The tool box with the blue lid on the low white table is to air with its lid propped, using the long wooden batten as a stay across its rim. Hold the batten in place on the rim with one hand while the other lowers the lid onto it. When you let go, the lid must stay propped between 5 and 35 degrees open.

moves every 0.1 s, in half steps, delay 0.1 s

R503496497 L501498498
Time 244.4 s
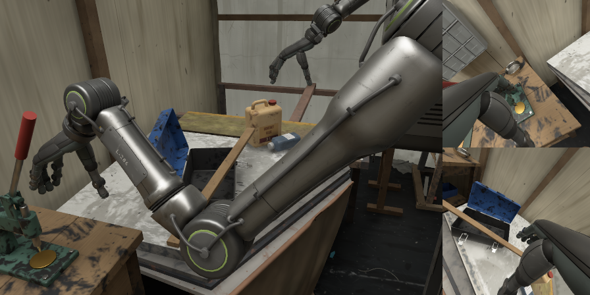C528 R557614583500600500406500535114t518487647i525624648m505625649r485625645l467623622e656517583 L413614418500600500594500465114t518513647i525376648m505376649r485375645l467377622e493609367

R499494494t500503501i500496501m500496500r500496500l500497501 L512500497502498500500t500497501i500504501m500504500r500504500l500503501
R491494490500500502500t500507501i500493501m500493500r500493500l500495503 L528502495506494499500t500493501i500507501m500507500r500507500l500505503
R478494485499498504500t500510501i500491500m500490500r500490500l500493503 L552508493511486495500t500490501i500509500m500510500r500510500l500507504
R466498478497498505500t500510500i500491500m500490500r500490500l500494503 L574516492516480490500t500490500i500509500m500510500r500510500
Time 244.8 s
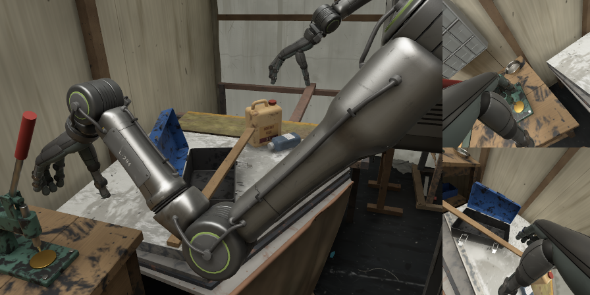C528 R556614582500600500406500535108t518493648i525618650m505619649r485619645l467619624e657519583 L416615418501600501594500467107t518507648i525382650m505381649r485380645l466381624e494610367

R450500471495496503500t500501500i500501500m500499500r500495500 L582524492521474484500t500490500i500509500m500510500r500510500l501506503
R434502467495496503500t500513501i500494501m500496500r500495500l501496502 L577528493522472482500t500490500i500510500m500510500r500510500l500506502
R421504464492494502500t500502500i500497500m500497500r500498500 L567534496523470478500t500490500i500511500m500511500r500511500l500507503
R410508463492494500500t500502499i500498499m500495500r500498500l500499500 L555540499523470476500t500490500i500510500m500511500r500511500l500508502
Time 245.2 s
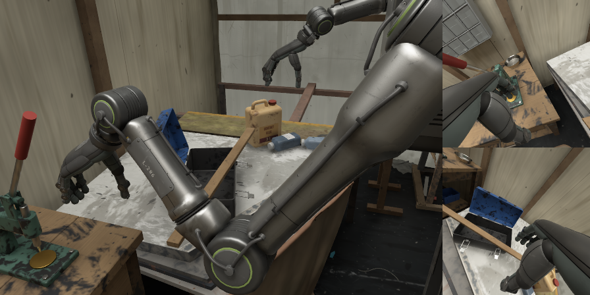C528 R548614579498600497406499534090t518504649i525611650m505612649r485610645l467613627e658541582 L428618418507599513598496480081t518494648i525395649m505395649r485394645l467390629e502617365

R403510460491494498500t500496499m500499500l500499500 L548544500524470473500t500491500i500504500m500505500r500505500l500508501
R399510459491492498500t501517500i500493501m500495500 L540546502524470471500t500498500i500504500m500505500r500505500
R399508459493492498500t500501500i500498500m500499500 L540546502524468471500t500498500i500503500l500504500
R402508461493492498500t500497500 L540546504524468471500t500495500i500504500m500502500l500503500
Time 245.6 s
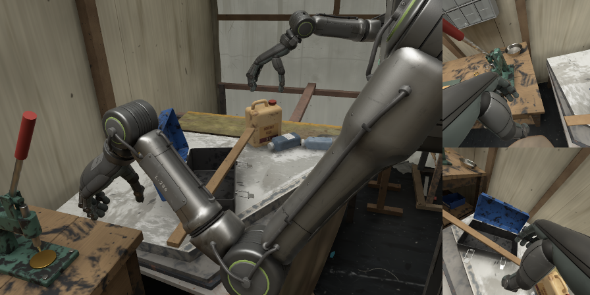C528 R532616572499600492405502530079t518511649i525607650m505607649r485610645l467611628e644573579 L437625419518594528598483496064t518486648i525403649m505404649r485403645l467399630e508621363

R402510461493492498500 L542546504524468473500t500501500i500501500l500501500
R402510461493494496500m500501500 L542544502524468473500t500499500l500501500
R400510461493494496500 L544544501524466473500
R399510459493494496500 L544542501524466473500
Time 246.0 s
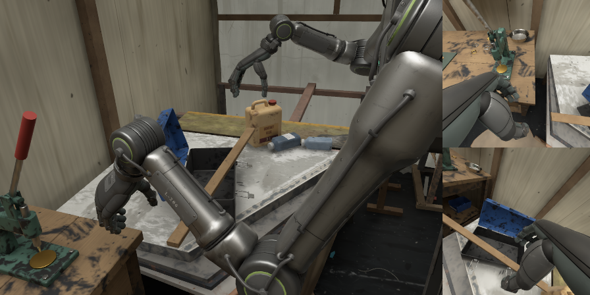C528 R516619566502599487404505526087t518503648i525609649m505608649r485610645l467611628e623593572 L443633421525586545594468511061t518484648i525405649m505405649r485405645l467402630e515625361

R399510459493492496500 L546542501527466475500
R401510459495492495500 L546544501527468475500
R402510461495494495500 L546544501524468473500
R401510459495494495500 L544544501524468473500
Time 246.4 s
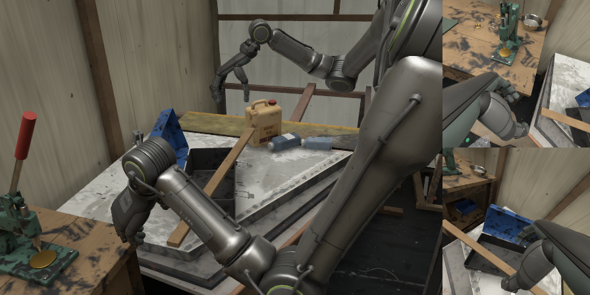C528 R499621560505598483403509522088t518503648i525609649m505609649r485610645l467611628e600604563 L451639423526575561585452522060t518483648i525405649m505405649r485405645l467402630e523629358

R401510459495494495500 L540546502524468473500
R401508459495494495500 L536548503524468473500
R401508459495494495500 L530548505524468473500
R401508459495494495500 L527550510526468473500
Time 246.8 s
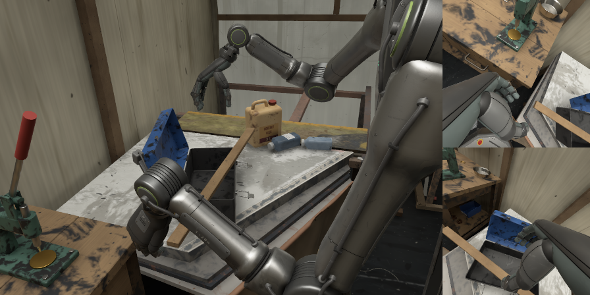C528 R483623553510597480403513518088t518503648i525609649m505609649r485610645l467611628e580607553 L457647424524561575572437529060t518483648i525405649m505405649r485405645l467402630e533632355

R401508459495494495500 L520552514526468473500
R401508459495494495500 L513554517526470473500
R401508459495494495500 L507556521526470473500
R401510459495494495500 L503558522526470473500
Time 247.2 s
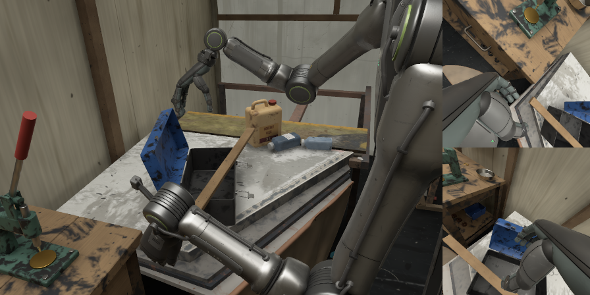C528 R467625547514596476403518514088t518503648i525609649m505609649r485610645l467611628e562605545 L459655427518546587556422530060t518483648i525405649m505405649r485405645l467402630e540634354

R403510458495494495500 L500560523526468473500
R403508458497494495500 L498560523526468473500
R404508456497494495500 L498560525524468473500
R404508456497494497500 L498558525524468473500
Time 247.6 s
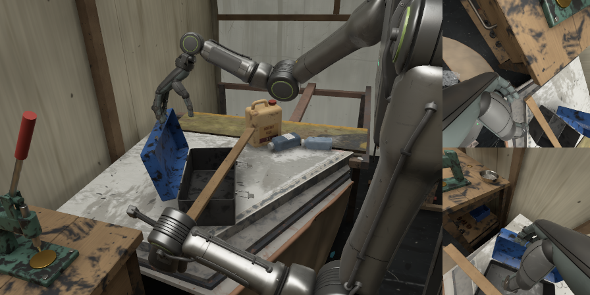C528 R451627540519595474403522509088t518503648i525609649m505609649r485610645l467611628e546598537 L458664432508530595538411525060t518483648i525405649m505405649r485405645l467402630e544636355

R409508457497494497500 L500558527524468473500
R416506459497496497500 L501556529524468473500
R425504463 L500556533524468473500
R436502468498498500500 L498552542525468475500
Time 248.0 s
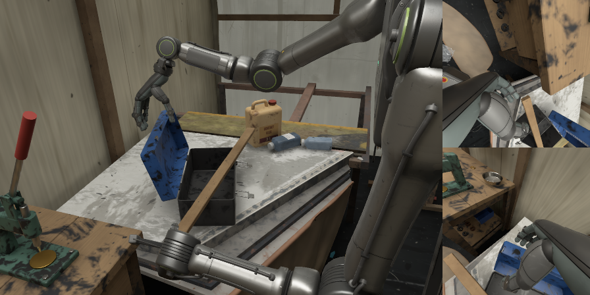C528 R436628533523593472403526505088t518503648i525609649m505609649r485610645l467611628e532587530 L457673437494516599520403517060t518483648i525405649m505405649r485405645l467402630e547636357

R450502473500498500500 L496548549523470478500
R465500482 L495542553522472480500
R476498487 L494534551518478483500
L494526543513482486500
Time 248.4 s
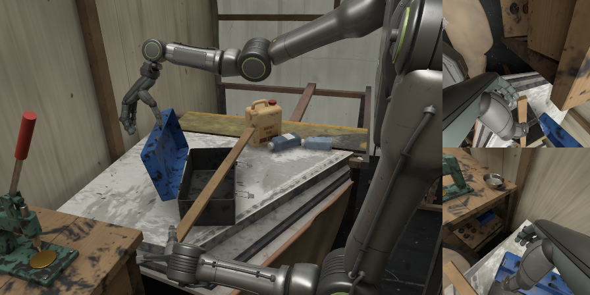C528 R427629529525593472404527504088t518503648i525609649m505609649r485610645l467611628e522577525 L455680445479504598505400505060t518483648i525405649m505405649r485405645l467402630e549637363

L498516532510488491500
L498508517
L500502508
hold
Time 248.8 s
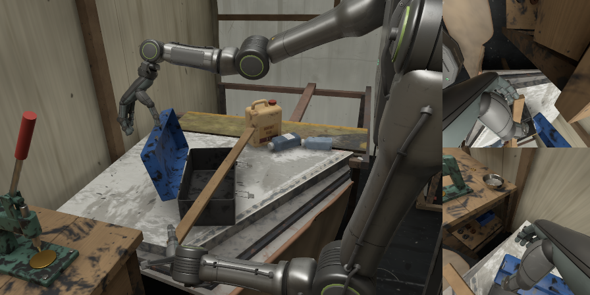C528 R426629528524593472404526504088t518503648i525609649m505609649r485610645l467611628e521575524 L454683449472500596500400500060t518483648i525405649m505405649r485405645l467402630e548636368

R503498497
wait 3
R506496499
R506494499498500500500 L504496499
hold
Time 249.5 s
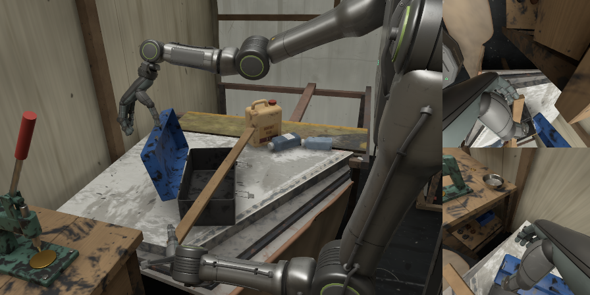C528 R426629528524593472404526504088t518503648i525609649m505609649r485610645l467611628e521575524 L454683450472500596500400500060t518483648i525405649m505405649r485405645l467402630e548636368

R506496499
hold
hold
hold
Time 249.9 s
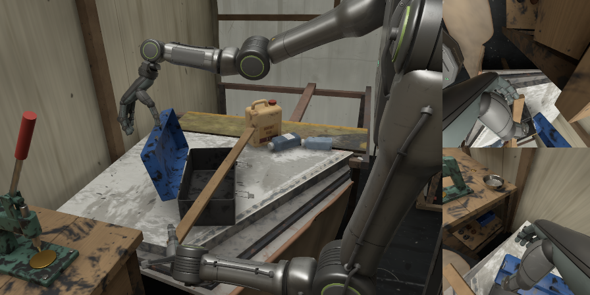C528 R426629528524593471404526504088t518503648i525609649m505609649r485610645l467611628e521575525 L455683450472500596500400500060t518483648i525405649m505405649r485405645l467402630e549636368

R503498497
R503510497e493502498 L501510498e492512502
R503526497e493520498 L501528498e492530502
R503546497e493538498 L502548500e492546502
R504560499e493546498 L500560500e490554502
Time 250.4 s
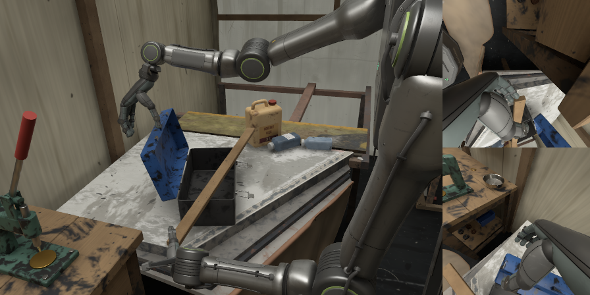C528 R426632528524593471404526504088t518503648i525609649m505609649r485610645l467611628e521577524 L455686450472500596500400500060t518483648i525405649m505405649r485405645l467402630e549638368

R504562499e493548498 L500562500e490554502
R504556499e493546498 L500556500e492554502
R504540499e494542500 L502540500e496552501
L502522500
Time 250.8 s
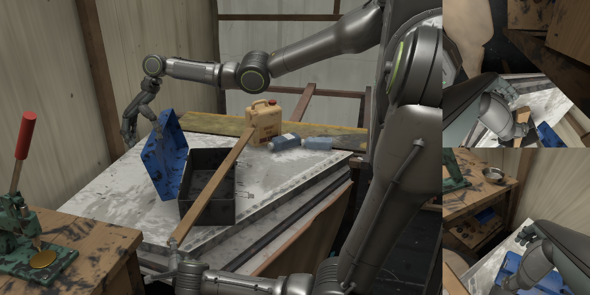C528 R426642528524593471404526504088t518503648i525609649m505609649r485610645l467611628e521586524 L454696450472500596500400500060t518483648i525405649m505405649r485405645l467402630e548647368

R504506499
hold
hold
hold
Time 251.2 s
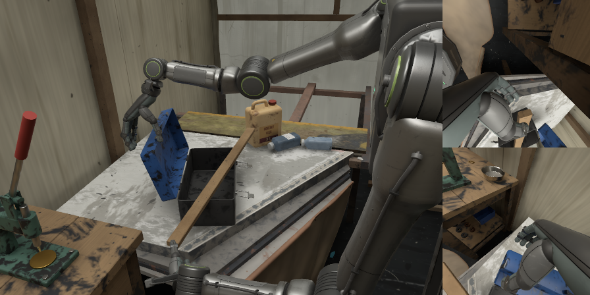C528 R426643528524593471404526504088t518503648i525609649m505609649r485610645l467611628e521590525 L454698450472500596500400500060t518483648i525405649m505405649r485405645l467402630e548651368

R505512497t500499500i500499500m500499500l500496502 L501500512i500501500m500501500
R508528498t500502500i500495500m500496500r500496500l500489502 L500500527t500496500i500504500m500504500r500504500l500504500
R512544499t500503500i500494500m500495500r500495500l500490502 L500500549i500505500m500505500r500505500
R515552500i500495500m500495500r500495500 L501500564t500495500i500505500m500505500r500505500l500504500
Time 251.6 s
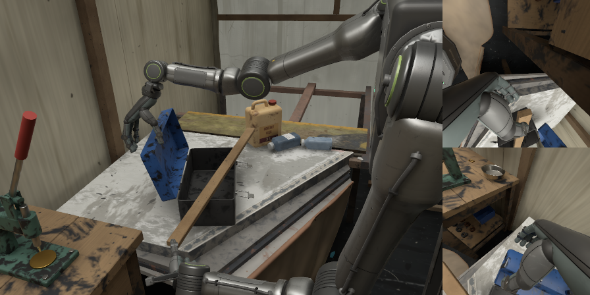C528 R427646528524593471404526504084t518504648i525605649m505606649r485607645l467603630e521591524 L454698452472499596500400500056t518481648i525408649m505407649r485407645l467405630e548651369

R514546499t500503500i500495500m500495500r500495500l500496500 L502498567t500495500i500506500m500505500r500505500l500505500
R512534499t500503500i500495500m500495500r500495500 L503498561i500506500m500505500r500505500
R510518498t500503500i500495500m500495500r500495500l500496500 L503496547t500496500i500506500m500505500r500505500l500505500
Rt500503500i500495500m500495500r500495500l500496500 L504498532t499495500i500506500m500505500r500505500l500505500
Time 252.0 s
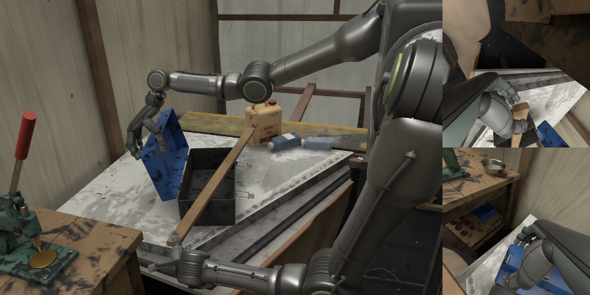C528 R428654528524593471404526504074t518508648i525599649m505600649r485601645l467597630e523594524 L454698463472499596500400499044t518476648i525415649m505414649r485414645l467410630e546650377

Rt500503500i500495500m500495500r500495500l500496500 Lt499495500i500506500m500505500r500505500l500505500
Rt500504500i500495500m500495500r500495500l500496500 L502498508t500495500i500506500m500505500r500505500l500505500
Rt500504500i500495500m500495500r500495500l500496500 Lt500494500i500506500m500505500r500505500l500505500
Rt500504500i500499500m500495500r500495500l500496500 Lt500494500i500506500m500505500r500505500l500505500
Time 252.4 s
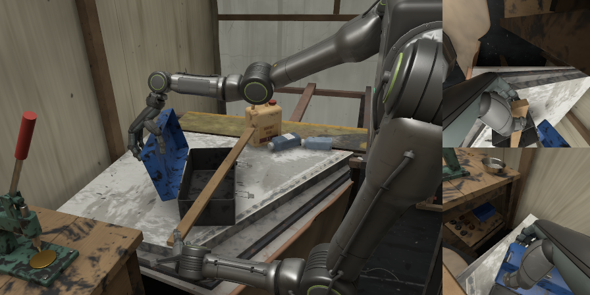C528 R429655528524593471404526504064t518512648i525593649m505593649r485594645l467592630e523595524 L454698466472500596500400500030t518470648i525423650m505420649r485420645l467417630e546649380

Rt500504500i500501500m499500500r500495500l500501500 Lt500494500i500506500m500505500r500505500l501505500
Rt500505500m500501500r500495500 Lt500494500i500506500m500505500r500505500l501506500
Rt500505500r499500500 Lt500494500i500502500m500505500r500505500l500505500
Rt500506500r500500499 Lt500494499i500501499m500505500r500505500l500505500
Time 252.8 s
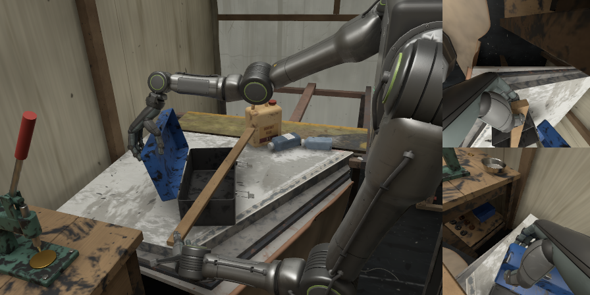C528 R429655528524593471404526504058t518517648i525593649m505593649r485591645l467592630e523595524 L454698466472500596500400500017t518462649i525429650m505427649r485427645l467424630e546649380

Rt500505500 Lt500499499m500502500r500505500l500505500
Rt500505500 Lt500493498i500508498m500502499r500506500l500507500
Rt500505500r500500501 Lt501487496i500511497m500503498
Rt500505500 Lt502482495i499512497m500504498
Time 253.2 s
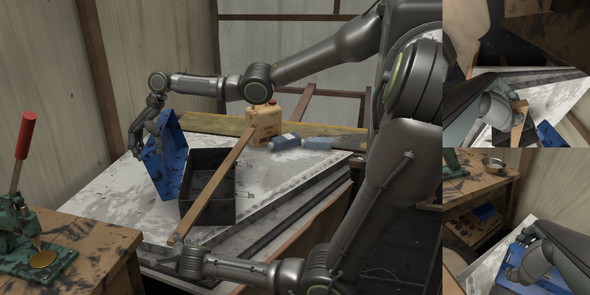C528 R429655528524593471404526504052t518524648i525593649m505593649r485592644l467592630e523595524 L454698466472500596500400500014t518461648i525429650m505428649r485434645l467431630e546649380

Rt500505500 Lm500504498
Rt499505500
Rt500502499i500499500m500499499r500499499l500501500
Rt500507498i500496500m500497499r500498499 Lm500505498
R506496499500500502500t501513497i500492499m500495499
R510494498501500504500t501514497i500492499
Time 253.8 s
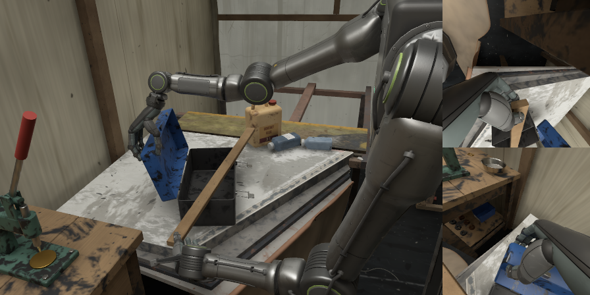C528 R429655528524593471404526504046t518529648i525592649m505592649r485592645l467593630e523595524 L454698466472500596500400500013t518460648i525429650m505428649r485435645l467433630e546649380

R520488497502500510500m500495499r500497500 L502496500500500500500
R534482496501500514500i500492499m500494499
R549478496500500518500
R559476496500500525500
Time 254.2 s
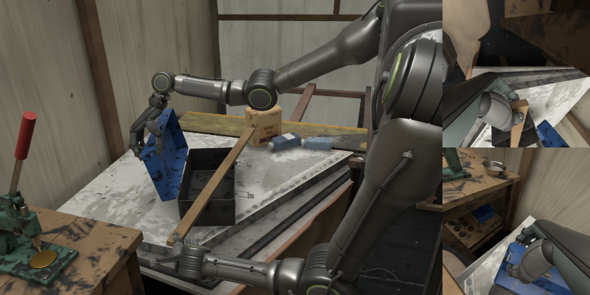C528 R430654527519594472402521504043t518532647i525592649m505592649r485592645l467593630e528602524 L454698466472500596500400500013t518460648i525429650m505428649r485435645l467433630e546649380

R563478497501500529500
R569480497502500532500
R576482498501500537500 L501498498
R580486497501500539500
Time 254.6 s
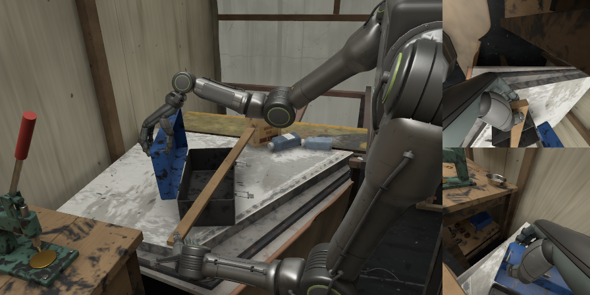C528 R439652527504596473400505504043t518531647i525592649m505592649r485593645l467593630e544618526 L454698466472500596500400500013t518460648i525429650m505428649r485435645l467433630e546649380

R584490498500500541500
R586494497500500541500
R586498499500500541500
R584504500502502543500
